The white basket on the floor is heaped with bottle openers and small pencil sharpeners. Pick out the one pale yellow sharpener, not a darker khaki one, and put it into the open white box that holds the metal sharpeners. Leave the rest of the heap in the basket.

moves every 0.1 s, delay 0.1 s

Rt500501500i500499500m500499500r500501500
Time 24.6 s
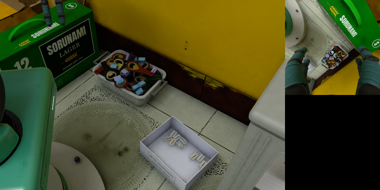C548 R442605430500600500488500599126t518426647i518574647m482574647r482426647e438494372

R502502501500499499500t500512500i500488500m500488500r500512500
R505505502500497497500
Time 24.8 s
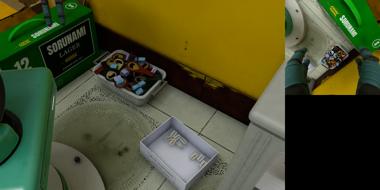C548 R442605430500600500488500599126t518427647i518573647m482573647r482427647e438494372

R510512504501494494500t500511499i500489499m500489499r500511499
R515518506501490490500t500507499i500490499m500490499r500510499
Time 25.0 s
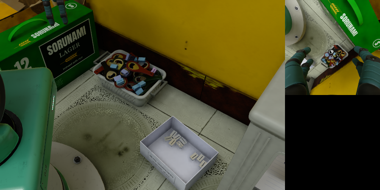C548 R444606430503600500485501599109t518437647i518562647m482562647r482438647e438495373

R519523507501487488500t500506500i500489500m500489500r500511500
R522526508501485487500t500505500i500488500m500488500r500512500
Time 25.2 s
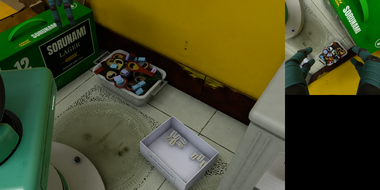C548 R447611432510599501478501597100t518442646i518557646m482557646r482443646e438496375

R525528509501484488500t500506500i500488500m500488500r500512500
R526530509501484488500t500507500i500488500m500488500r500512500
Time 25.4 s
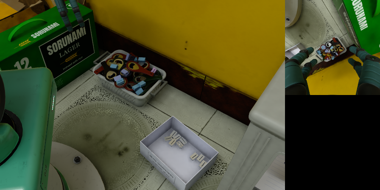C548 R452616433519598503467503594089t518445647i518550647m482550647r482450647e438499378

R527532509501483490500t500508500i500488500m500488500r500512500
R528534509500482491500t500509500i500488500m500488500r500512500
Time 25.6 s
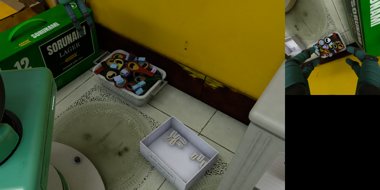C548 R458622435526596506457506590078t518449646i518543647m482543647r482457647e439503382

R530536510500482492500t500509500i500488500m500488500r500512500
R532538511501481493500t500509500i500488500m500488500r500512500
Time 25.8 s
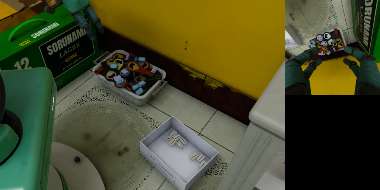C548 R464629437530595509446509584065t518455646i518536647m482536647r482464647e441508386

R533540510501481496500t500511500i500488500m500488500r500512500
R534542510501480498500t500512500i500488500m500488500r500512500
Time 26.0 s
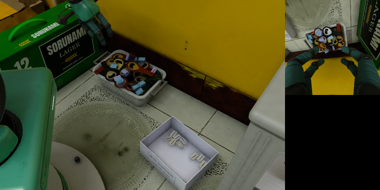C548 R471637439533594514436511576053t518460647i518529647m482529647r482471647e444513390

R531539509501482499500t500512500i500488500m500488500r500512500
R526536508500484500500t500512500i500495500m500495500r500505500
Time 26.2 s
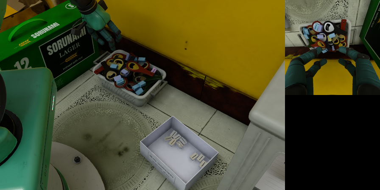C548 R478646441531593518426512566038t518468647i518522647m482522647r482478647e449519393

R519527506500489500500t500512500i500495500m500495500r500505500
R513518504500492501500t500512500i500497500m500497500r500503500
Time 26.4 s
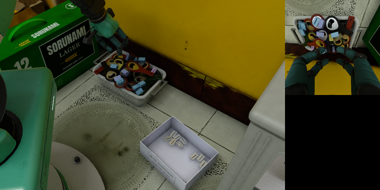C548 R482653443529593521420512558027t518475647i518518647m482518647r482482647e455526396

R507509503t500504498i500490497m500490497r500510497
R503504502501498500500t500515493i500473488m500473488r500527488
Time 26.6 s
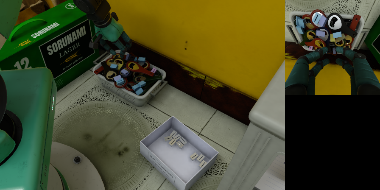C548 R485656443527594522417511555017t518483647i518516647m482516647r482484647e458529397

Rt500506498i500492497m500492497r500508497
R500500500t500514495i500485492m500485492r500515492
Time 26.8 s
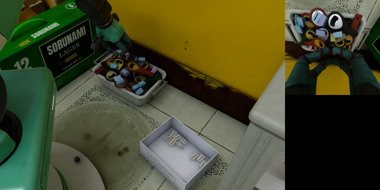C548 R485656444527593523417511554000t518489643i518502641m482506643r482494643e459530397

Rt500496502i500507503m500503501r500497501
Rt500495503i500512505m500508503r500492503
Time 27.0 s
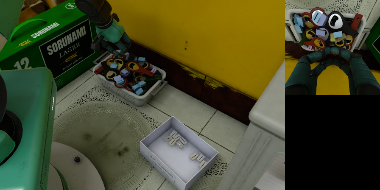C548 R485656444527593523417511554000t518491643i518503642m482506643r482494643e459530397

R500501500m500509504r500491504
R500506500499501499500
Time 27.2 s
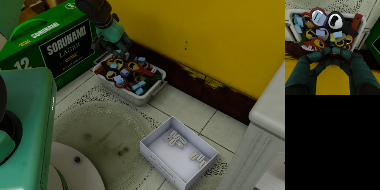C548 R485656444527593523417511554007t518486645i518509645m482510645r482490645e459530397

R500512500499502498500i500503501m500503501r500497501
R500516500499502497500
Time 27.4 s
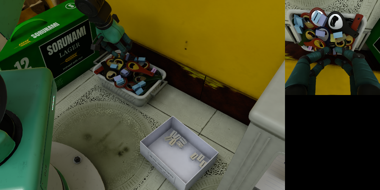C548 R485658444528593522417512555013t518485646i518514647m482514647r482486647e459531397

R500516500499502497500
R500515500
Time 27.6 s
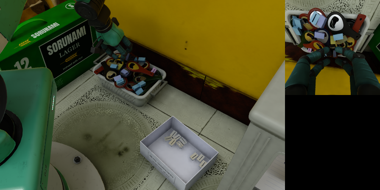C548 R485661443531593521418514556013t518485646i518514647m482514647r482485647e458534399

R500512500
R500508500499500500500
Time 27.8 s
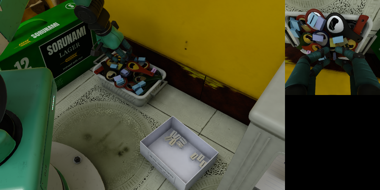C548 R485664443532593520419515556013t518485646i518514647m482515647r482485647e457537400

R500505501
hold
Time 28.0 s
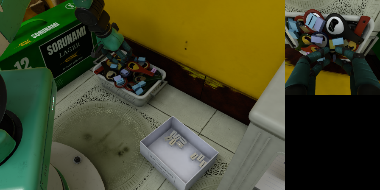C548 R485666443532593520419516556013t518485646i518514647m482515647r482485647e458538401

R500501500
hold
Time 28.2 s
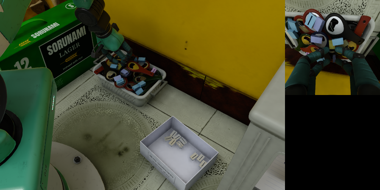C548 R485666444532593520419516556013t518485646i518514647m482515647r482485647e458539401

hold
R499501497501500500500
R497502495
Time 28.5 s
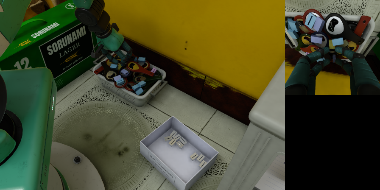C548 R485666444532593520419516556013t518485646i518514647m482515647r482485647e458539401

R496502494
R496501495
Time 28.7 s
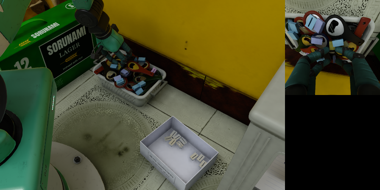C548 R485666443532593520419515556013t518485646i518514647m482515647r482485647e457539401

R498501495500500501500
R498502496
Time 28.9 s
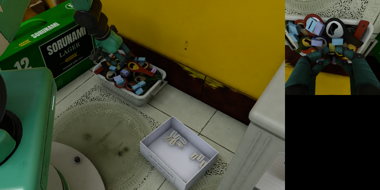C548 R484667442532593521419515556013t518485646i518514647m482515647r482485647e457539401

R499501497
hold
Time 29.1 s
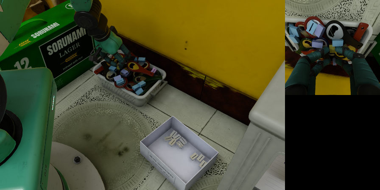C548 R483667441531593521419514556013t518485646i518514647m482515647r482485647e457538401

R501499502
R503498506
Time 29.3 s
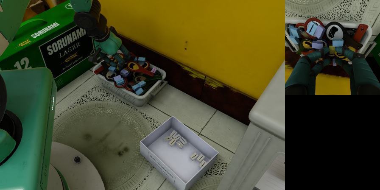C548 R483667440531593521419514556013t518485646i518514647m482515647r482485647e457538401

R505498508
R505498508
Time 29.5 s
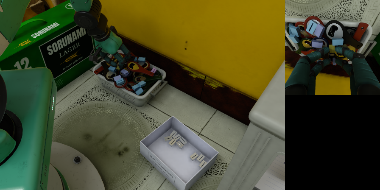C548 R484667441531593521419515556013t518485646i518514647m482515647r482485647e457538401

R503500506
R501501504
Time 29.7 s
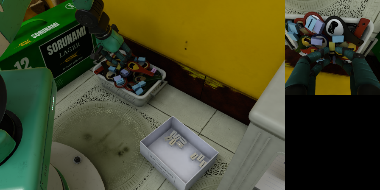C548 R485666443531593520419515556013t518485646i518514647m482515647r482485647e458539401

hold
hold
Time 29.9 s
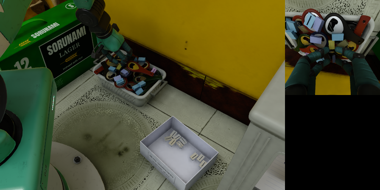C548 R485667444531593520419514556013t518485646i518514647m482515647r482485647e458539401

R500500500
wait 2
Rt500505500i500495500m500495500r500505500
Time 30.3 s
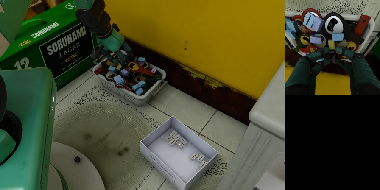C548 R485667444531593520419515556013t518485646i518514647m482515647r482485647e458539401

hold
Rt500505500i500495500m500495500r500505500
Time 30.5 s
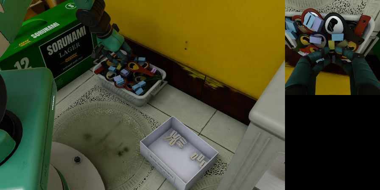C548 R485667444531593520419515556009t518487646i518513647m482513647r482487647e458539401

Rt500505500i500495500m500495500r500505500
Rt500505500i500495500m500495500r500505500
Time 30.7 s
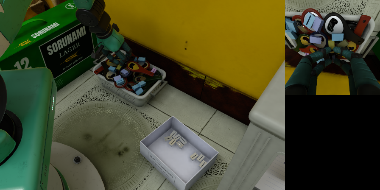C548 R485667444531593520419515556003t518490646i518510647m482510647r482490647e458539401

Rt500505500i500495500m500495500r500505500
R500499500t500502499i500496498m500496498r500504498
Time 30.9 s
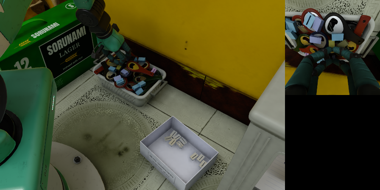C548 R485667444531593521419515556000t518492647i518508647m482507647r482493647e458539401

R500497500t500506497i500490495m500492496r500508496
R499495501t500509495i500485492m500486493r500514493
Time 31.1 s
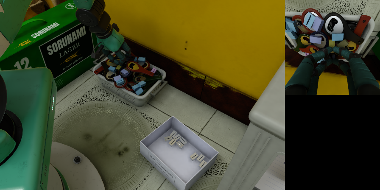C548 R485666444531593521419514556000t518492647i518508647m482507647r482493647e458539401

R498492501t500510495i500484492m500486493r500514493
R499489501m500487493r500513493
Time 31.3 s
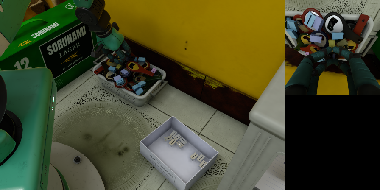C548 R485665444531593521419514556000t518492647i518508647m482506646r482494646e458539401

R500485500
R500483500
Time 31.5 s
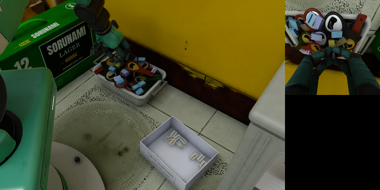C548 R485663444531593521419514556000t518492647i518508647m482505646r482495646e457537400

R500483500
R500487500
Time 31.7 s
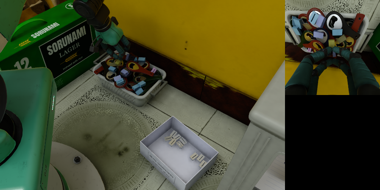C548 R485659444531593521419514556000t518492647i518508647m482505646r482495646e457534399

R500494500
R500498500
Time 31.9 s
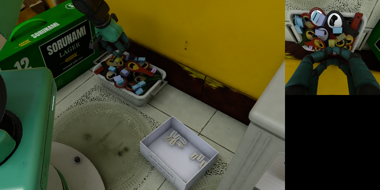C548 R485657444531593521419514556000t518492647i518508647m482505646r482495646e457532398

hold
hold
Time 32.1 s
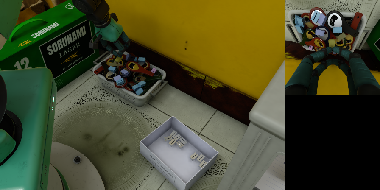C548 R485657444531593520419515556000t518492647i518508647m482505646r482495646e457531398

R504499494499499501500
R509497486497499502500
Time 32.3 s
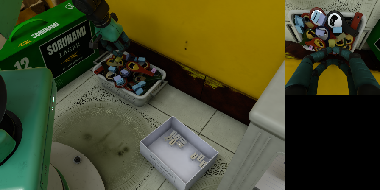C548 R485657444531593520419515556000t518492647i518508647m482505646r482495646e457531398

R516495474496498503500
R522495464495498504500
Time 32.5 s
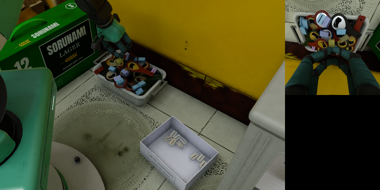C548 R487656441529594518418514555000t518492647i518508647m482505646r482495646e458530397

R528496456495498506500
R529500453495498507500
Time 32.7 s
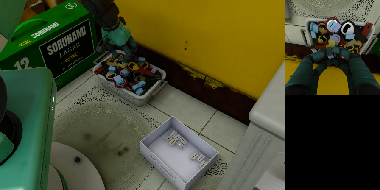C548 R491655432526595516416514553000t518492647i518508647m482505646r482495646e463527394

R530503450496498507500
R530506450497499506500
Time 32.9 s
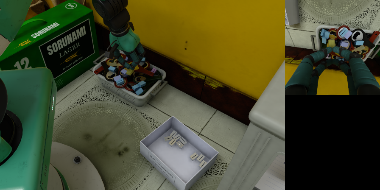C548 R497655423520597513415511552000t518492647i518508647m482505646r482495646e470524390

R530506451498500506500
R529507452499501506500
